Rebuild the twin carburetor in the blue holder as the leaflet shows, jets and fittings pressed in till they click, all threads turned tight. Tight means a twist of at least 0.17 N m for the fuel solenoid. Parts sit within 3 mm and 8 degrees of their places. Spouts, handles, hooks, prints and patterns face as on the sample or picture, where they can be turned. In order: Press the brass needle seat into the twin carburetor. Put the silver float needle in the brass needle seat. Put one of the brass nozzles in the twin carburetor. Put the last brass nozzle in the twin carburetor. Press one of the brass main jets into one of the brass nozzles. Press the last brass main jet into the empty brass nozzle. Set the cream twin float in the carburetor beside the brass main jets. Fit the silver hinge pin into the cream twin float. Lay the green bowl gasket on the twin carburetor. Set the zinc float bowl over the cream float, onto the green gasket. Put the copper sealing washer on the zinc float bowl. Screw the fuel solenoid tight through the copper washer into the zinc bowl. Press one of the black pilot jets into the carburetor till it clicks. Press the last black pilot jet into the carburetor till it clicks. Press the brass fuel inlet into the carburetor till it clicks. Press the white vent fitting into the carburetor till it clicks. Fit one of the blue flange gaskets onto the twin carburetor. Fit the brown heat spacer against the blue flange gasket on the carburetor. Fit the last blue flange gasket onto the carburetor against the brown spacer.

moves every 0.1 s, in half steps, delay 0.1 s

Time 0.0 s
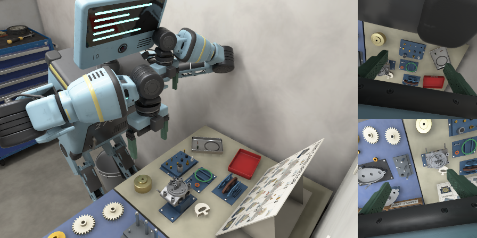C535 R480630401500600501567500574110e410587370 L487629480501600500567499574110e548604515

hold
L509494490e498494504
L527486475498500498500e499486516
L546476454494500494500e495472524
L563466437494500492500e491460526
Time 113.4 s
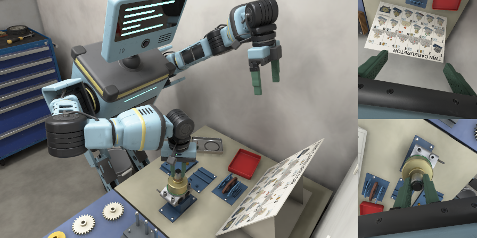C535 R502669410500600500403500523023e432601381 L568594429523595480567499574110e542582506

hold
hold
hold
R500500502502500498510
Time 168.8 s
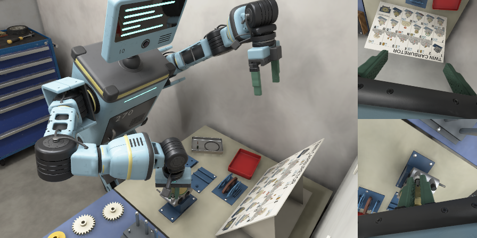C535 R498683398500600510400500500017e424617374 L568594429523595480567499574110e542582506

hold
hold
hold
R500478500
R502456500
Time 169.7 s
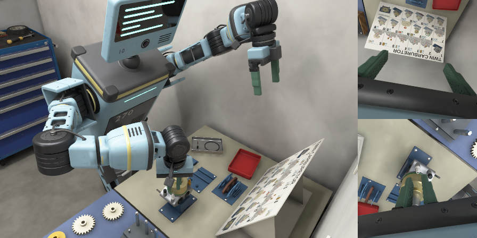C535 R499671399499599510400500490025e425612375 L568594429523595480567499574110e542582506

R533488526502428500540
R533496526502426500540e549496520
R531498524502424502540e551500521
R533498524500424500534e549506522
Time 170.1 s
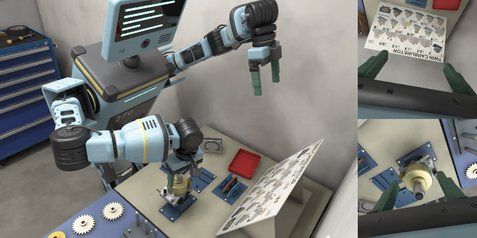C535 R507668405493599510424501435090e437611379 L568594429523595480567499574110e542582506

R533506524500424500500e549506524
R531512524500424502500
R531516524500424502500
R533518524500424502500
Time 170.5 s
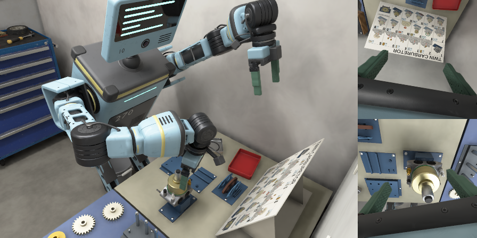C535 R513670409488599506464501407110e445613383 L568594429523595480567499574110e542582506

R533518524500424500500
R533520524500424500500
R533520522500424502500
R533520524500424502500
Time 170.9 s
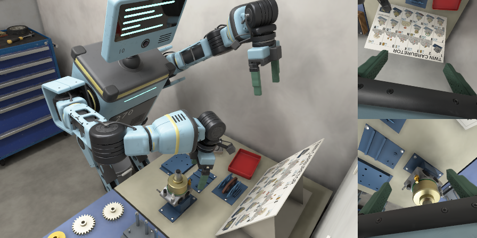C535 R521674415487599498527501404110e456617391 L568594429523595480567499574110e542582506

R533520524498424502500
R535520522498424500500
R535520522498424500500
R535520524498424500500
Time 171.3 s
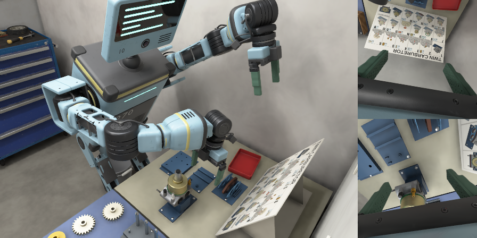C535 R529679420490599490574501433110e463619397 L568594429523595480567499574110e542582506

R535520526498424500500
R535518524498426502500
R537518524498426500500e523502527
R537518524498424500500
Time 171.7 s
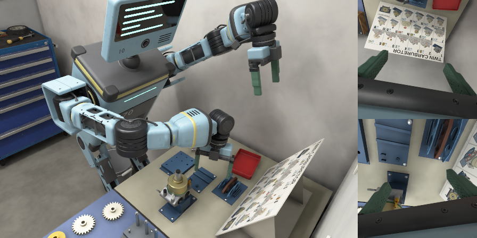C535 R537683426497599485599501483110e468621403 L568594429523595480567499574110e542582506

R537518524498424500500
R537518526498424500500
R537520526498424498500
R537520526498426498500
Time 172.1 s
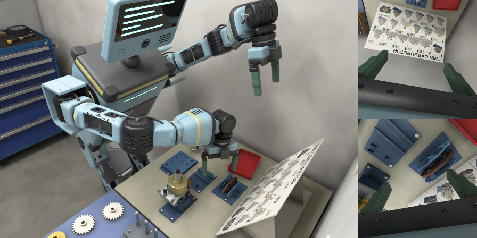C535 R544686431505599484595500532110e471622406 L568594429523595480567499574110e542582506

R535522524498432498500
R529528523500442500500
R517534513500464500500
R506536504500484500500
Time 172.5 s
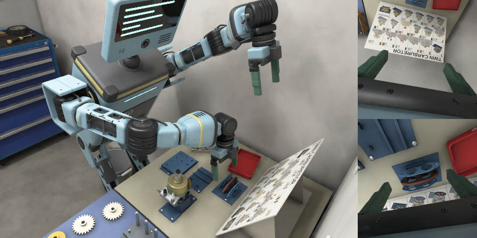C535 R550692436513598488570500571110e474626410 L568594429523595480567499574110e542582506

R500524502
R500508500
hold
hold
R502518502
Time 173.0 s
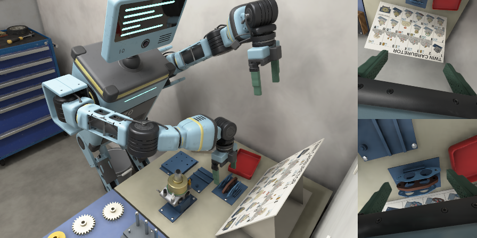C535 R551696436513598488568499574110e474629410 L568594429523595480567499574110e542582506

R502534502
R500542502
R500536498
R500522500500500498500
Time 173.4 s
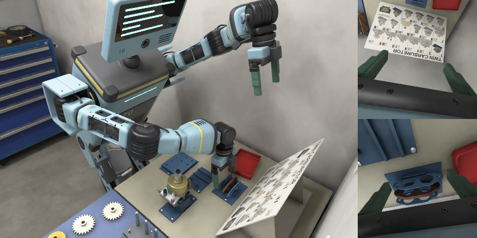C535 R551704436513598488568499574110e475634412 L568594429523595480567499574110e542582506

hold
R500500500
R500500498500500500490
hold
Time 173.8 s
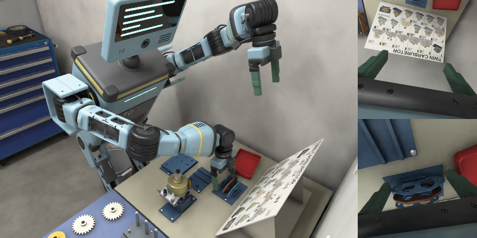C535 R551704436514598488568499574110e475634411 L568594429523595480567499574110e542582506

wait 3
R500500500500500500496
hold
hold
R500480500
R496460502
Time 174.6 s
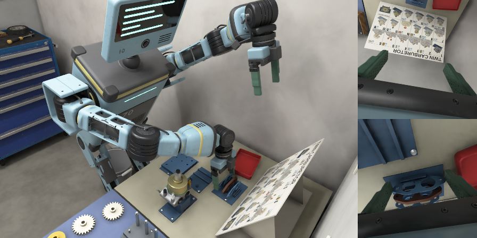C535 R551704436514598488568499574103e475634411 L568594429523595480567499574110e542582506

R478452509
R457458520
R431466528
R414476532
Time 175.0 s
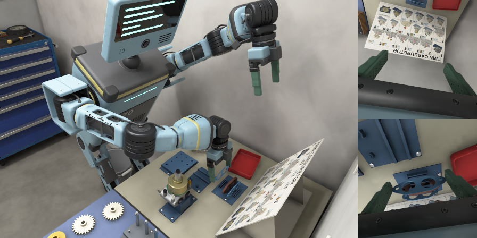C535 R545694439515598488568499574103e472628407 L568594429523595480567499574110e542582506

R403478527
R401476517
R400476505
R402476495e450472455
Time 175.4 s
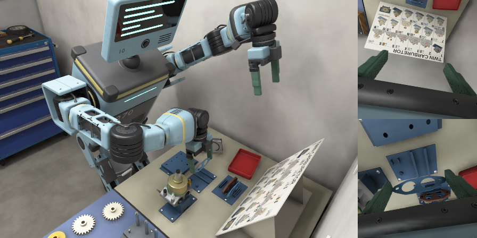C535 R524689444515598488567498574103e464623397 L568594429523595480567499574110e542582506

R403478481e442472453
R404482469
R408500459
R413518448
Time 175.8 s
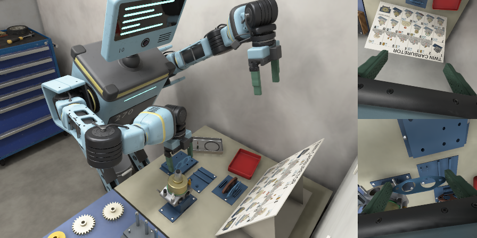C535 R501685438515598488567499574103e447618384 L568594429523595480567499574110e542582506

R423526440500500502500
R431526441
R452530458
R475530477
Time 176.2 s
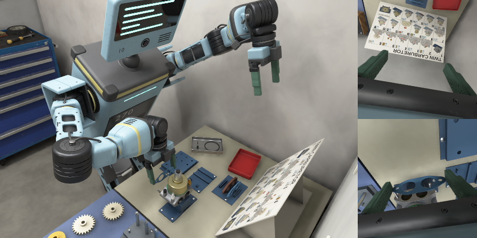C535 R487691427515598489567499574103e430621375 L568594429523595480567499574110e542582506

R492518492
R498506498
hold
R500500500
R502500500
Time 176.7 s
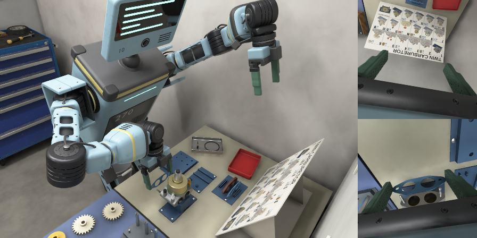C535 R485693425514598488567499574103e429623375 L568594429523595480567499574110e542582506

R504500496
R504502494
R506502492
R508500492
